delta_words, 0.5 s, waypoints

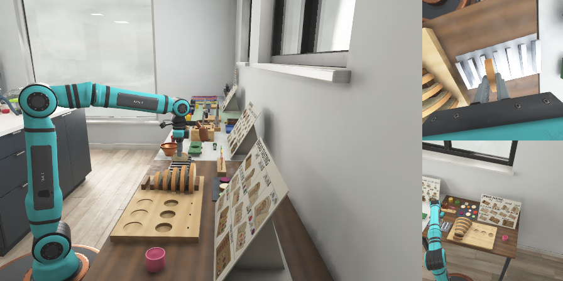R -146 433 1292, 0 100 0, 5 0 100, 15. Base. Camera 520, 0 27 96, 100 -1 0

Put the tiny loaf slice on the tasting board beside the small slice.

R left 5 up 52 near 10 cw 8 close 5 B500500500
